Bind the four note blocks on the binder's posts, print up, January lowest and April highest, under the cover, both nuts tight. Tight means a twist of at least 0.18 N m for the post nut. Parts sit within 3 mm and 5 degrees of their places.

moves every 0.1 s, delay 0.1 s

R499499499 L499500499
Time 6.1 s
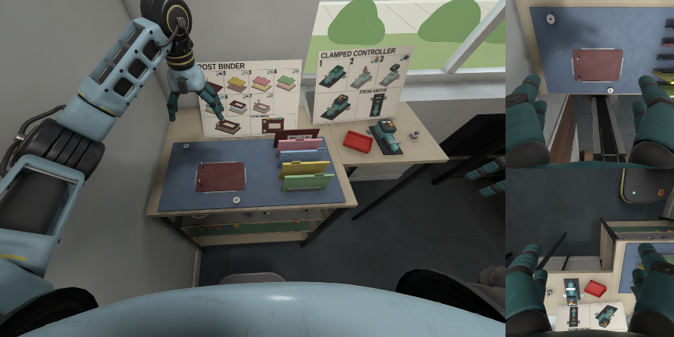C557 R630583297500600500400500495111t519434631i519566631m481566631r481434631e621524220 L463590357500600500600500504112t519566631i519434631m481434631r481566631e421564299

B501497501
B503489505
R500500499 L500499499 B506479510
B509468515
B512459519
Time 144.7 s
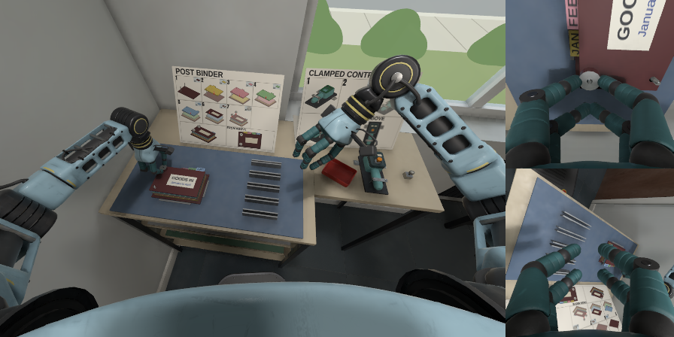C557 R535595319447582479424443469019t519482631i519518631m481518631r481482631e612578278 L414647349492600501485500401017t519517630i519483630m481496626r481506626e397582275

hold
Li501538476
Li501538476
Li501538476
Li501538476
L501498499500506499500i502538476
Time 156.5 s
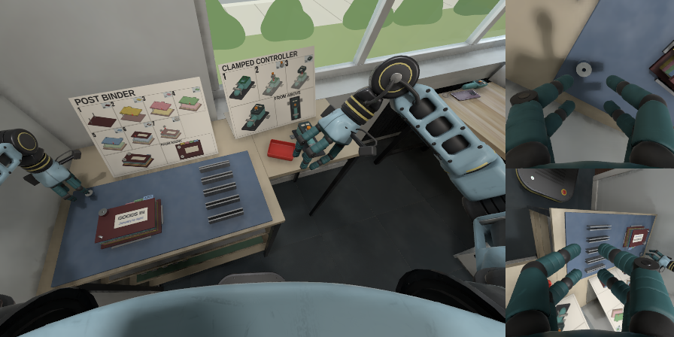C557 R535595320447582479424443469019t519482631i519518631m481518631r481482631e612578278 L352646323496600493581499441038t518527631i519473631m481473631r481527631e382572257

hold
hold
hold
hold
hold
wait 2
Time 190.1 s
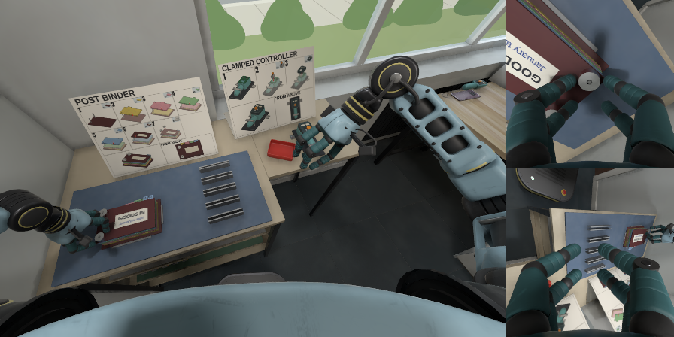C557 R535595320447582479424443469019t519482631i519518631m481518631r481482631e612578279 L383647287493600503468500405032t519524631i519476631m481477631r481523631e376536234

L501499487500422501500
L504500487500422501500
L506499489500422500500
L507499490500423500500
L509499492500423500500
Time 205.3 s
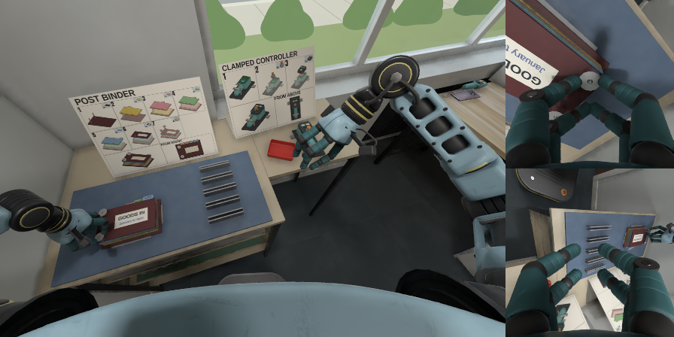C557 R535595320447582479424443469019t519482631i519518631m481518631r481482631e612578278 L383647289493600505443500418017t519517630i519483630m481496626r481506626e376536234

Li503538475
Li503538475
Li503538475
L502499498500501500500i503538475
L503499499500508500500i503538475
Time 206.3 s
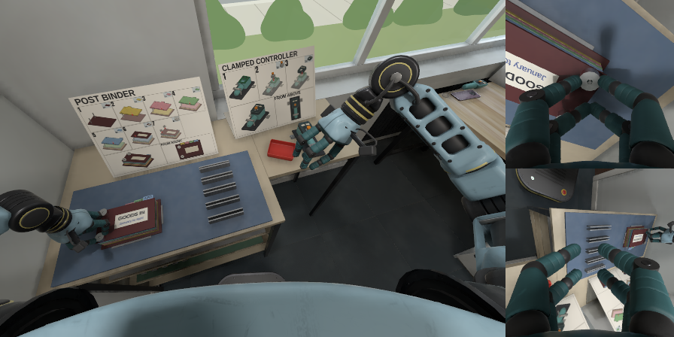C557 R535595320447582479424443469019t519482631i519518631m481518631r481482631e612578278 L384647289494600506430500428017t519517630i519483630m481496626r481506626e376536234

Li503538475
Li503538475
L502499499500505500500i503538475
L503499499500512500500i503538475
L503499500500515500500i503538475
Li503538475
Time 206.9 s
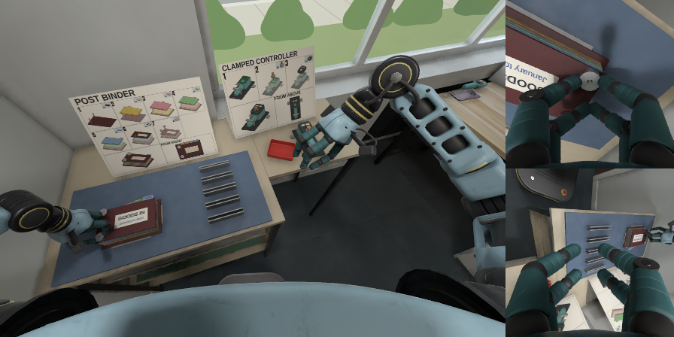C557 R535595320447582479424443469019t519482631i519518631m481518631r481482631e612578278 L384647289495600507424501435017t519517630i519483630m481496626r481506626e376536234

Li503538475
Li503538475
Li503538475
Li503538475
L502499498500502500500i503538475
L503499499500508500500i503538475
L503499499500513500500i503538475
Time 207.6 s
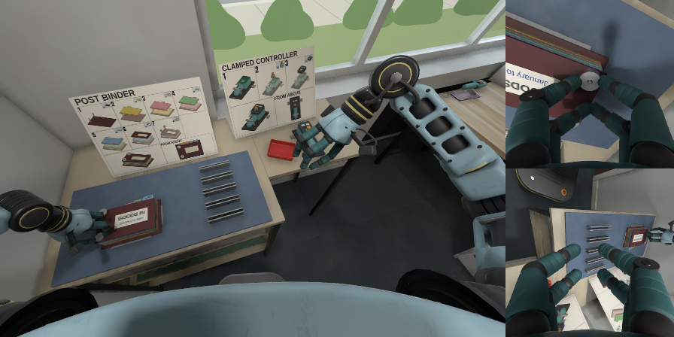C557 R535595320447582479424443469019t519482631i519518631m481518631r481482631e612578278 L384647289495600507421501439017t519517630i519483630m481496626r481506626e376536234

L503499500500513500500i503538475
Li503538475
L502499499i503538475
Li504538475
Li504538475
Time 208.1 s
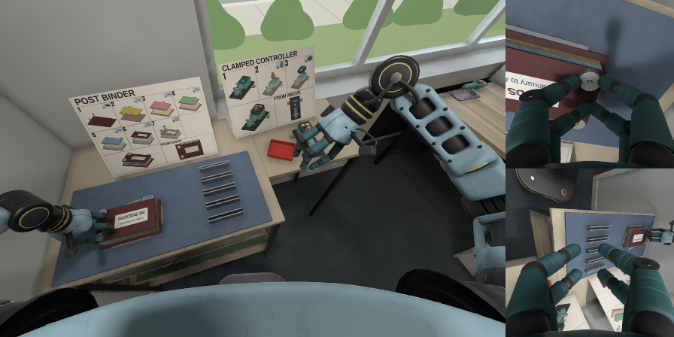C557 R535595320447582479424443469019t519482631i519518631m481518631r481482631e612578278 L385647290496600508414501449017t519517630i519483630m481496626r481506626e376536235

Li504538475
L502499499500504501500i504538475
L503499499500511501500i504538475
L503499499500513500500i504538475
L503499499500511500500i504538475
Li504538475
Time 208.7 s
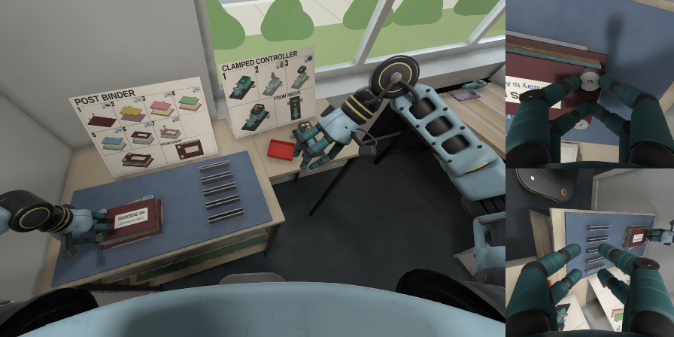C557 R535595320447582479424443469019t519482631i519518631m481518631r481482631e612578278 L385647290496600508410500456017t519517630i519483630m481496626r481506626e376536235

Li504538475
Li504538475
Li504538475
L501499499500501500500i504538475
L502499499500507500500i504538475
L503499499500512500500i504538475
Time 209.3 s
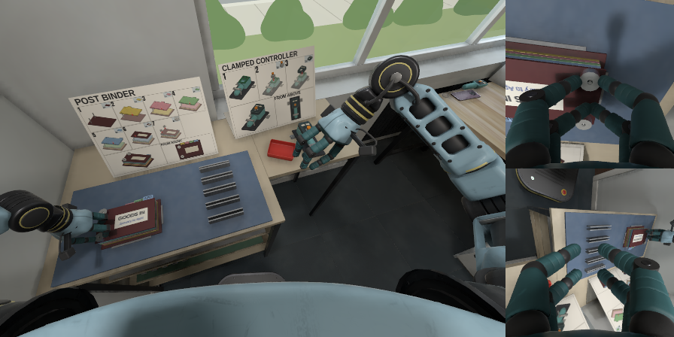C557 R535595320447582479424443469019t519482631i519518631m481518631r481482631e612578278 L385647290497600508408500461017t519517630i519483630m481496626r481506626e376536235

L503499499500512500500i504538475
Lt499476489i504538475
Li504538475
Li504538475
Li504538475
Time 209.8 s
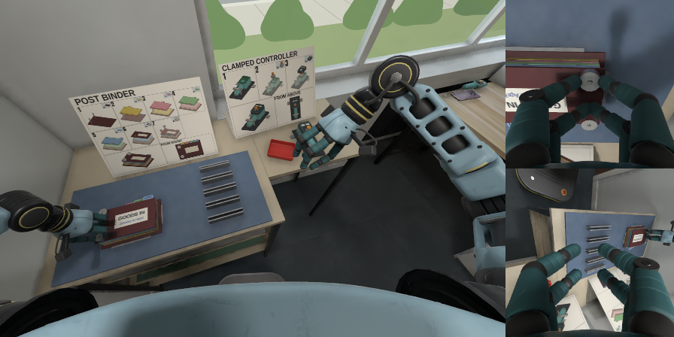C557 R535595320447582479424443469019t519482631i519518631m481518631r481482631e612578278 L386647290498600508404501471017t519517630i519483630m481496626r481506626e376536235

Li504538475
L502499499500503500500i504538475
L502499499500508501500i504538475
L503499499500510501500i504538475
Li504538475
L502499499500505500500i504538475
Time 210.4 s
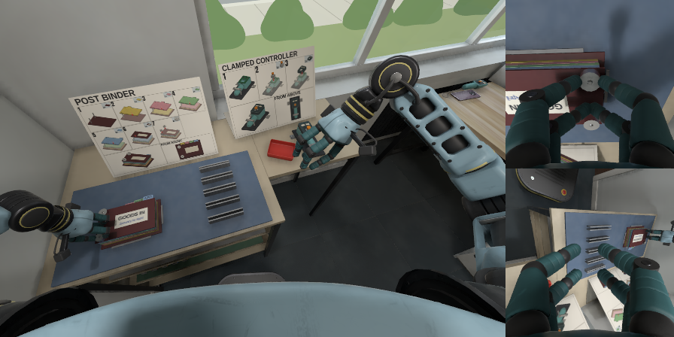C557 R535595320447582479424443469019t519482631i519518631m481518631r481482631e612578279 L386647290498600508403500476017t519517630i519483630m481496626r481506626e376536235

Li504538475
Li504538475
Li504538475
L501499499500501500500i504538475
L502499499500505500500i504538475
L502499499500509500500i504538475
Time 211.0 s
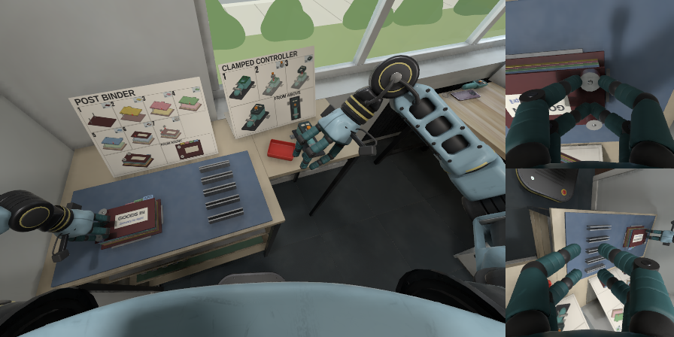C557 R535595320447582479424443469019t519482631i519518631m481518631r481482631e612578278 L386647290498600508402500480017t519517630i519484630m481496626r481506626e376536235

Li504538475
L502499499500506500500i504538475
Li504538475
Li504538475
Li504538475
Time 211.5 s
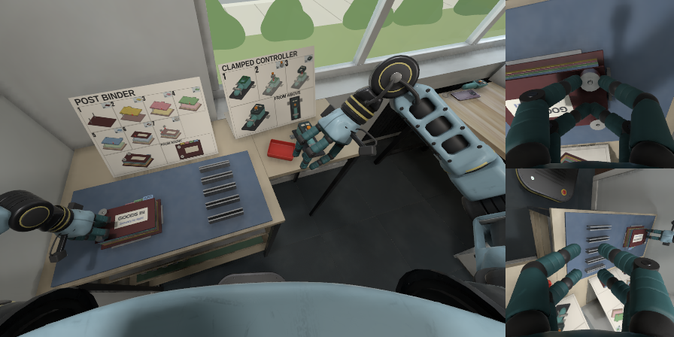C557 R535595320447582479424443469019t519482631i519518631m481518631r481482631e612578279 L386647290499600508401500488017t519517630i519484630m481496626r481506626e376536235

Li504538475
L502499499500503500500i504538475
L502499499500508500500i504538475
L503499499500510500500i504538475
Li504538475
Li504538475
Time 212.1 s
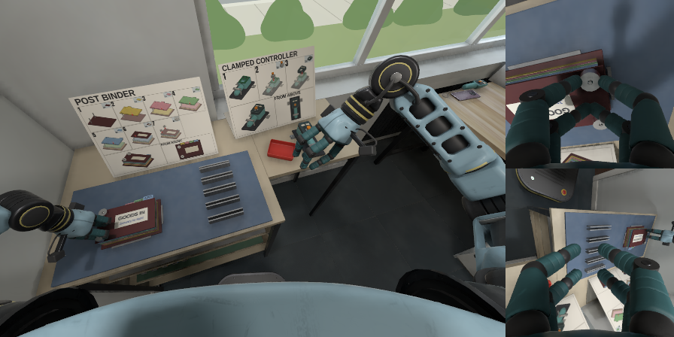C557 R535595320447582479424443469019t519482631i519518631m481518631r481482631e612578279 L387647290500600508400500495017t519517630i519484630m481496626r481506626e376536235

Li504538475
Li504537475
Li504537475
L501499499500502500500i504537475
L502499499500505500500i504537475
L502499499500509500500i504537475
L503499499500509500500i504538475
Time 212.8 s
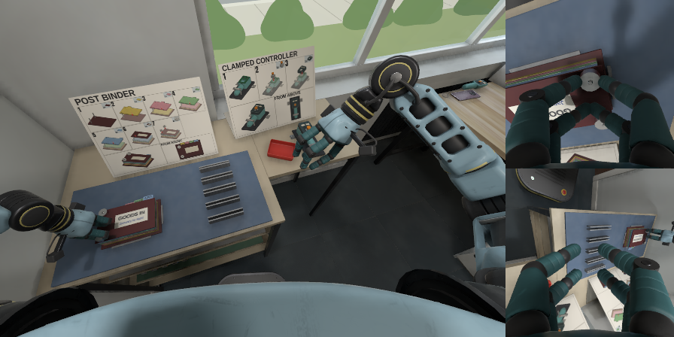C557 R535595320447582479424443469019t519482631i519518631m481518631r481482631e612578279 L387647290500600508400500498017t519517630i519484630m481496626r481506626e376536235

L502499499i504537475
Li504537475
Li505537475
Li505537475
Li505538475
L502499499500503500500i505537475
L502499499500507500500i505537475
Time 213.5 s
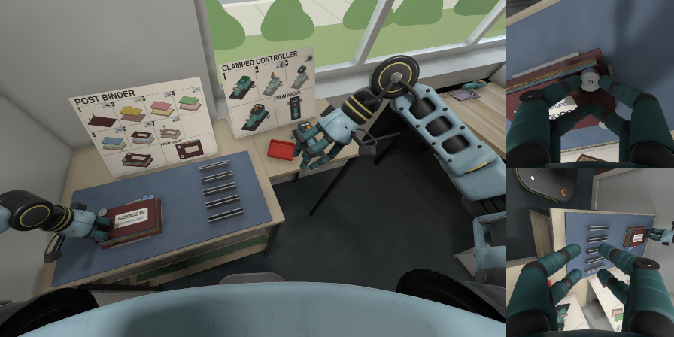C557 R535595320447582479424443469019t519482631i519518631m481518631r481482631e612578279 L387647290501600508400500505017t519517630i519484630m481496626r481506626e376536235

L503499499500509500500i505537475
Li505537475
Li505537475
Li505537475
Li505537475
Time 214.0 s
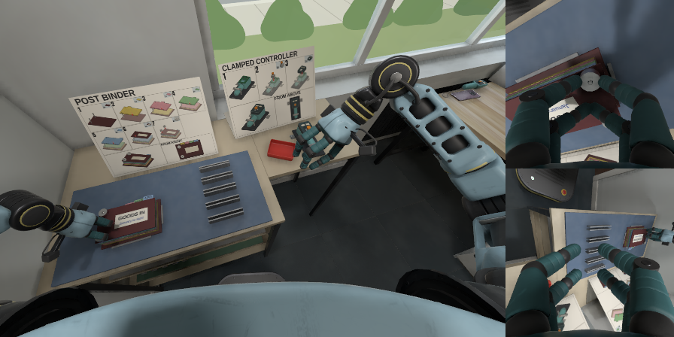C557 R535595320447582479424443469019t519482631i519518631m481518631r481482631e612578279 L388647290501600508401500513017t519517630i519484630m481496626r481506626e376536235

Li505537475
Lt499481492i502530484m500518489r500481489
Lt500493498i502511496m500506497r500493497
L501499499t500501500i500499500m500499500r500501500
Lt500503500i500497500m500497500r500503500
Lt500504500i500495500m500496500r500505500
hold
Li500498500r500502500
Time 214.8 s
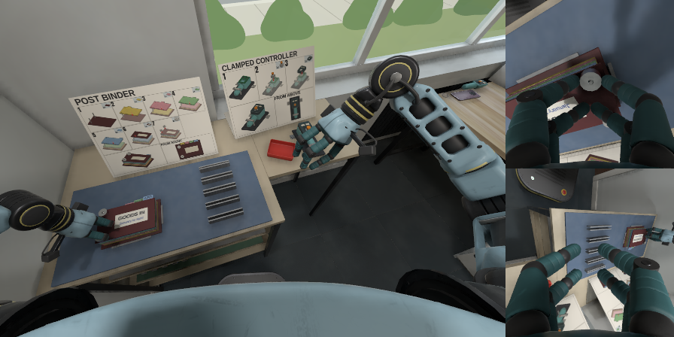C557 R535595320447582479424443469019t519482631i519518631m481518631r481482631e612578279 L388647290502600508401501514027t519522631i519479630m481492626r481511627e376536235

Li500499500m500491502r500507502
L500499499500497501500i500499500m500489503r500509503
L497498499500478501500t500501500m500489503r500510503
L494497498500457500500i500499501m500492503
L492497497500440500500m500495502r500505502
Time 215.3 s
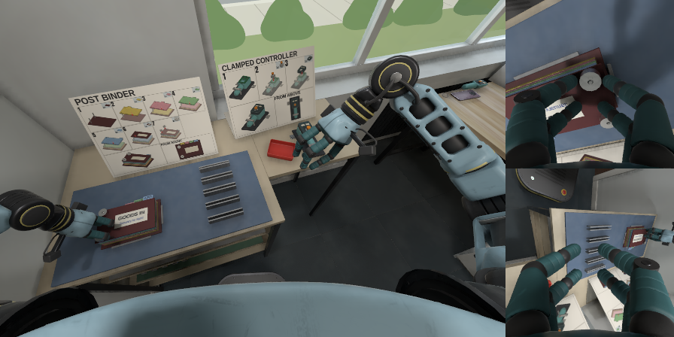C557 R535595320447582479424443469019t519482631i519518631m481518631r481482631e612578279 L387647290500600508400500502029t519523631i519478631m481481629r481520630e376536235

L491498496500433500500i500499500m500497501r500503501
L491498494500430500500
L492499492501429500500
L494499491500429500500m500499500
L496499490500429501500
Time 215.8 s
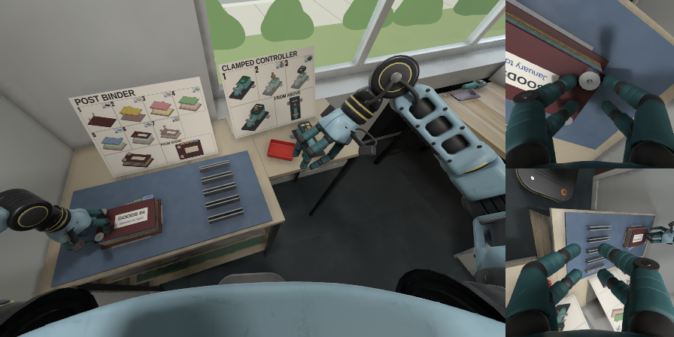C557 R535595320447582479424443469019t519482631i519518631m481518631r481482631e612578279 L383646288494600505446500416031t519523631i519477631m481477631r481523631e376535234

L498499489500429501500
L500499488500429501500
L502500488500429500500
L504500489500429500500
L506501490500429500500
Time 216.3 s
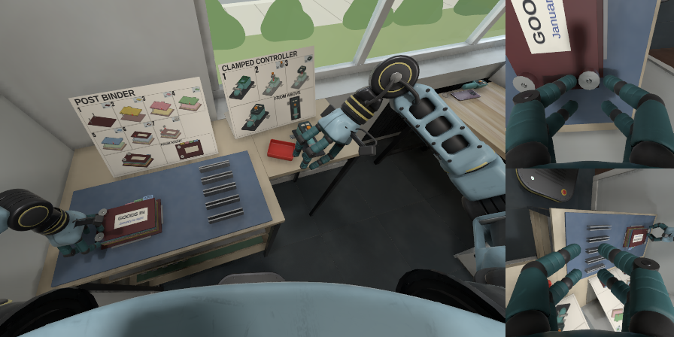C557 R535595320447582479424443469019t519482631i519518631m481518631r481482631e612578279 L383646284493600496539500408031t519523631i519477631m481477631r481523631e376536234

L507502491500433500500
L506502494500451500500
L503501496500472500500
hold
hold
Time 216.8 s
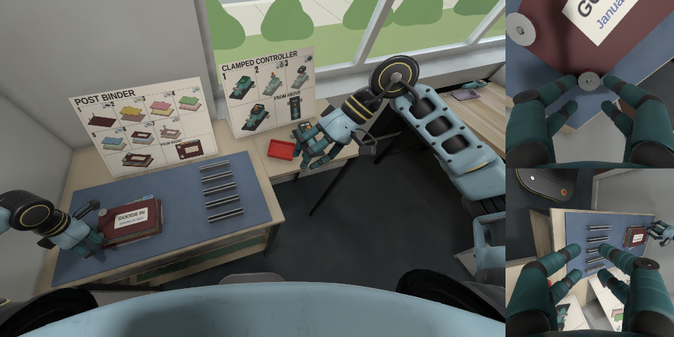C557 R535595320447582479424443469019t519482631i519518631m481518631r481482631e612578279 L384647282496600493585499448031t519523631i519477631m481477631r481523631e376537233

hold
hold
Lt500489500i500511500m500511500r500489500
hold
Lt500498499i500503499m500503499r500496499
L501500499t500492496i500516493m500512494r500487494
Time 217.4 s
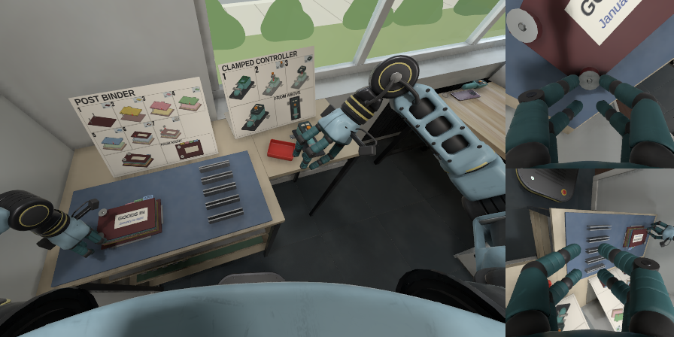C557 R535595320447582479424443469019t519482631i519518631m481518631r481482631e611578279 L384647282496600493586500449022t519518631i519480632m481485631r481515631e376537234

Lt500482491i500530484m500525486r500475486
Lt500476488i500537478m500532480r500468480
Lm500523485r500478485
Lt500475488i500538478m500524485r500476485
Li500538477r500477484
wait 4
L502498499
hold
hold
hold
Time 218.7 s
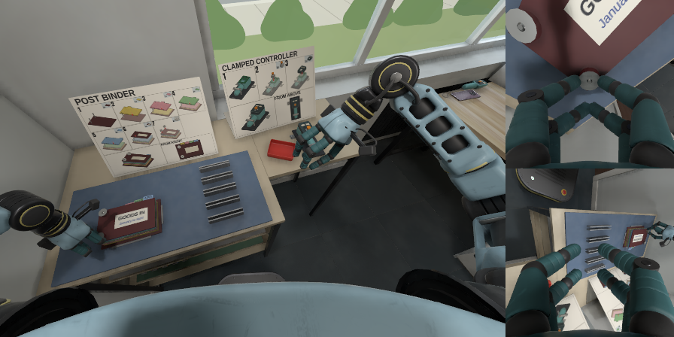C557 R535595320447582479424443469019t519482631i519518631m481518631r481482631e612578279 L385647282496600492586500448018t519516630i519482630m481495626r481505626e376537233

L500498501501511500500
L499498502501522500500
L498498503500531500500
L498498503500533500500t500478490i500535480m500521487r500479487
L498498502500525500500t499484494i500527487m500513493r500487493
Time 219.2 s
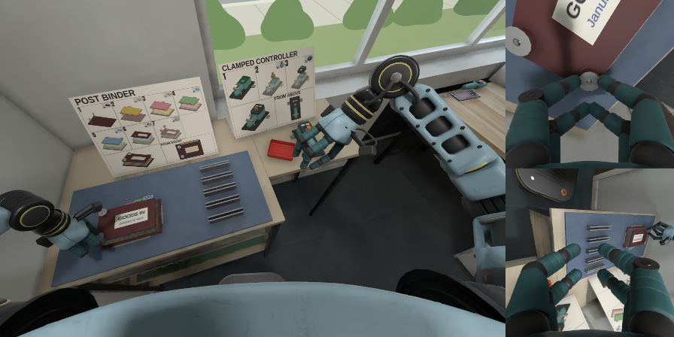C557 R535595320447582479424443469019t519482631i519518631m481518631r481482631e612578279 L384647283494600494569500427017t520516629i519483630m481495626r481505626e376537234

Lt499485494i500526488m500512493
Lt499482493i500530485m500516491r500484491
Lt499479491i500533482m500520488r500480488
L501499499t499477489i500537479m500523485r500477485
L501499499500501500500t499476488i500538477m500524484r500476483
hold
Lt499487495i500521491m500513493r500487493
Lt500500501i500499500m500499500r500500501
Lt500502500i500498500m500498500r500502500
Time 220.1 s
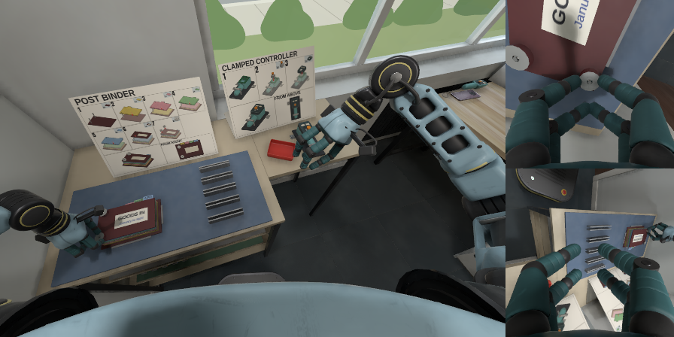C557 R535595320447582479424443469019t519482631i519518631m481518631r481482631e612578279 L383647283493600495559500419018t519517630i519482631m481495627r481505627e376537234

Lt500504500i500496500m500496500r500504500
Lt500504500i500497500m500496500r500504500
Lt500503500m500497500r500503500
Lt500501500i500499500m500492502r500508502
Lt499501500m500490503r500510502
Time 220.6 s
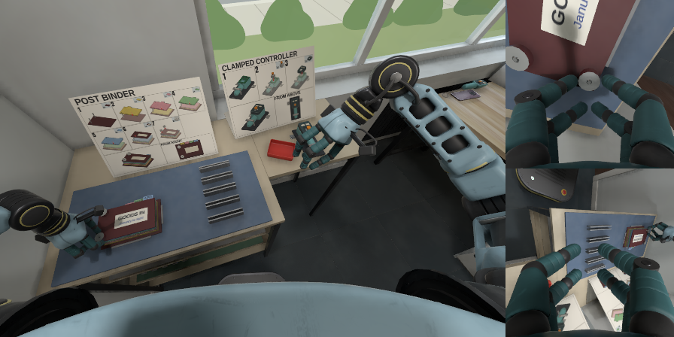C557 R535595320447582479424443469019t519482631i519518631m481518631r481482631e612578279 L383647283494600495559500419028t519522630i519478631m481488627r481511628e376537234

Li500499500m500490503r500511503
Lt499502500m500492502r500508502
L501499498500494500500
L502497497500483500500t500501501m500497501r500503501
L504497496500473500500
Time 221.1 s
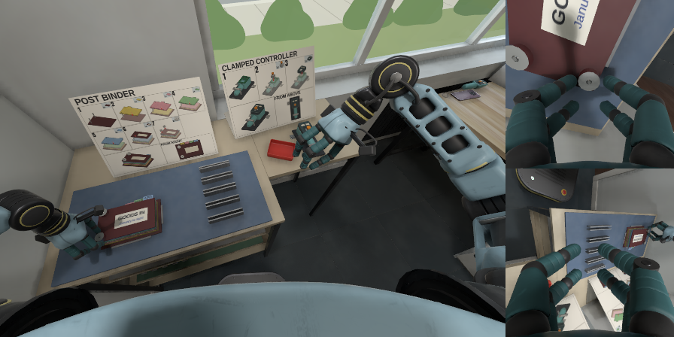C557 R535595320447582479424443469019t519482631i519518631m481518631r481482631e612578279 L383647283494600494563499423031t518523631i519477631m481478630r481522631e376537234

L505499496500467500500
L505501496500470500500
L503501497500480500500
hold
hold
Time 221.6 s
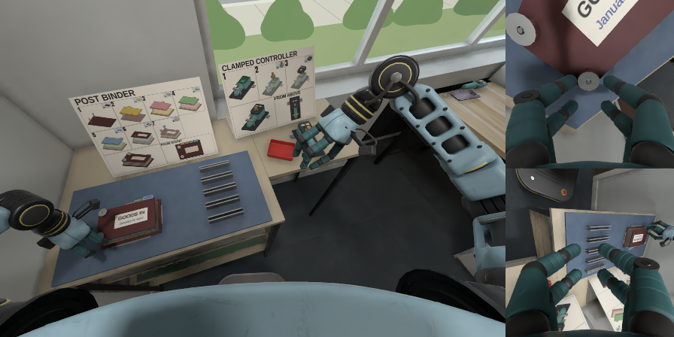C557 R535595320447582479424443469019t519482631i519518631m481518631r481482631e612578279 L385647282496600492586499448031t519524631i519477631m481477631r481523631e376537233

hold
hold
hold
hold
L500500499
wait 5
Lt500495500i500504500m500505500r500495500
Lt500494500i500505500
Lt500489496i500515495m500515495r500485495
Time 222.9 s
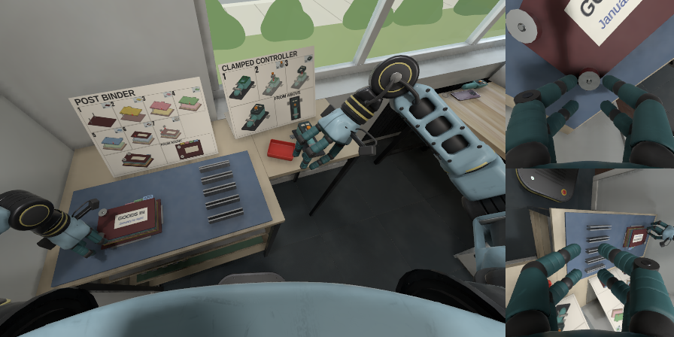C557 R535595320447582479424443469019t519482631i519518631m481518631r481482631e612578279 L385647282496600492586499449025t519520631i519479631m481480631r481520631e376537234

Lt500494500i500502500m500505500r500495500
Lt500500501i500499500m500503501r500497501
Lt500501500m500500502r500500502
Lt500495498i500507498m500504499r500496499
Lt500484493i500523491m500519491r500481491
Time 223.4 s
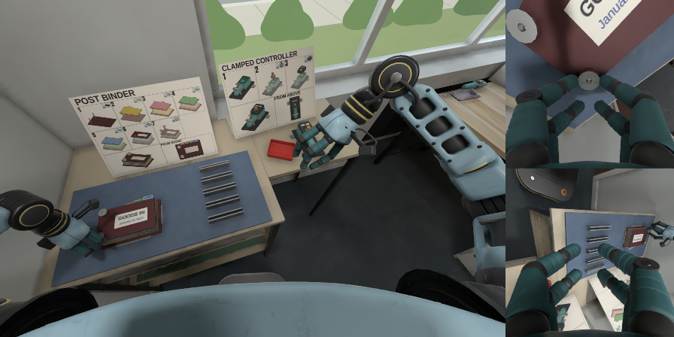C557 R535595320447582479424443469019t519482631i519518631m481518631r481482631e611578279 L384647282496600492586499449024t518519631i519479631m481486631r481514631e376537234

Lt500475488i500535481m500531481r500469481
Lt500473486i500538477m500530479r500470479
Li500538477m500526481
Lr500474481
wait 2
L499499500501511500500
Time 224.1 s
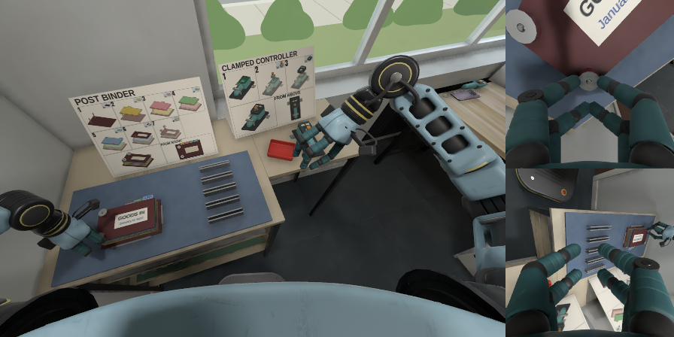C557 R535595320447582479424443469019t519482631i519518631m481518631r481482631e612578279 L385647282496600492586499449018t518516630i519482630m481495627r481505627e376537234

L498499501501522500500
L497499502500531500500
L497499503500533500500
L498499503500525500500
hold
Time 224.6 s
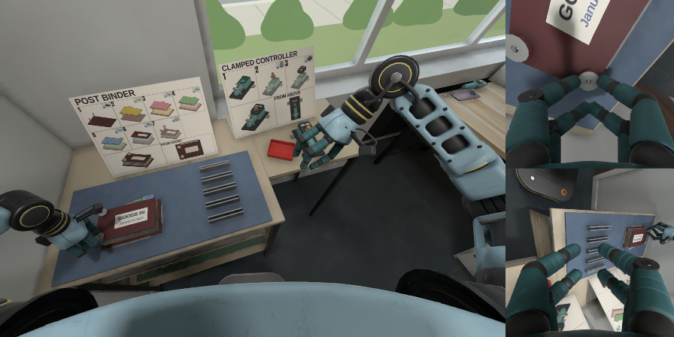C557 R535595320447582479424443469019t519482631i519518631m481518631r481482631e612578279 L383647283494600494563500422017t519515630i519482630m481495627r481505627e376537234

L500499500
hold
hold
hold
L500499500500506500500
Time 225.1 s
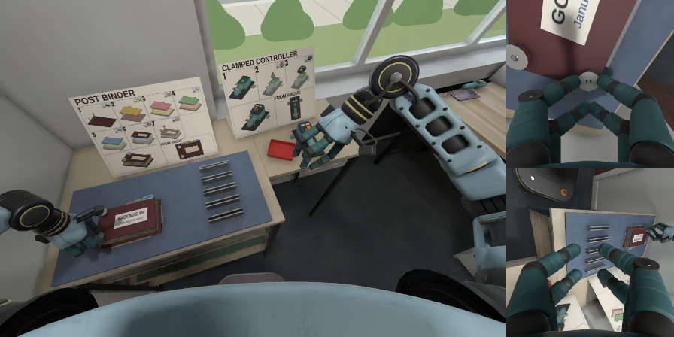C557 R535595320447582479424443469019t519482631i519518631m481518631r481482631e612578279 L383647283494600495560500420017t519515630i519482630m481495627r481505627e376537234

L500499500500510500500
L500499500500510500500
hold
hold
hold
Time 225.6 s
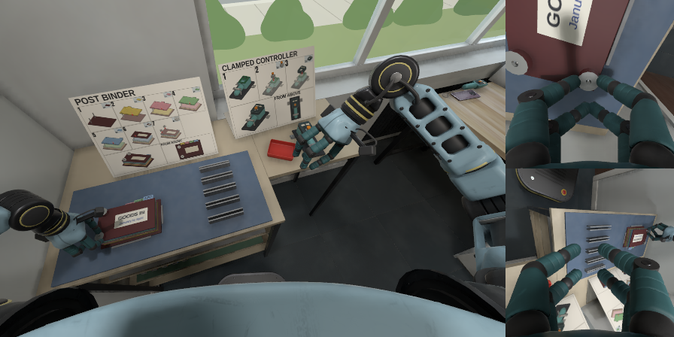C557 R535595320447582479424443469019t519482631i519518631m481518631r481482631e612578279 L383647283493600495552500415017t519515630i519482630m481495627r481505627e376537234

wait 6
L501499499500505500500
L501499500500509500500
Lt499476488i501538477
hold
Li501538476
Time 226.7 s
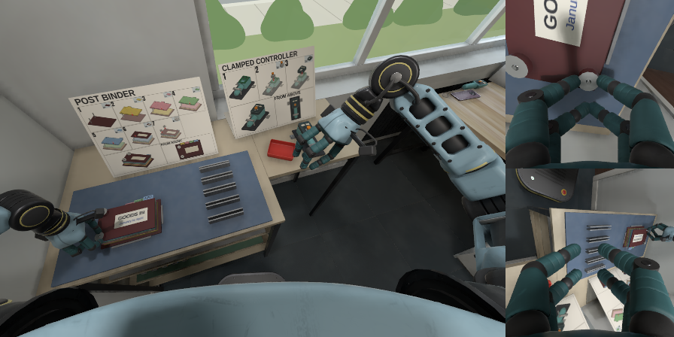C557 R535595320447582479424443469019t519482631i519518631m481518631r481482631e612578278 L383647284493600496547500412018t519515630i519482630m481495627r481505627e376537234

hold
Li501538476
Li501538476
Lt499487495i501521491m500514492r500486492
Lt500501500i500501500m500501500r500501500
Lt500502500i500498500m500498500r500502500
Lt500504500i500496500m500496500r500504500
Lt500511500i500490499m500485501r500514501
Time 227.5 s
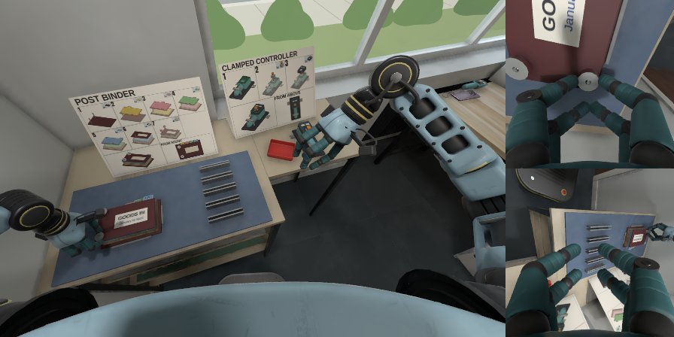C557 R535595320447582479424443469019t519482631i519518631m481518631r481482631e612578279 L383647284493600496546500411024t519518630i519478631m481492628r481508628e376537234

Lt499522501i500478500m500473503r500527503
Lt499517501i500482500m500474503r500526503
Li500491500
Li500499500m500490501r500510501
hold
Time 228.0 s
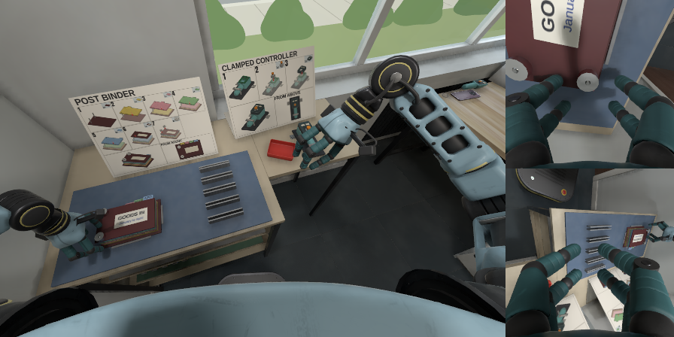C557 R535595320447582479424443469019t519482631i519518631m481518631r481482631e612578279 L383647284493600496545499411061t519537631i519461631m481466631r481534631e376537234

L501495499
L501487499
L501476499e504485492
L500466500
L499457502
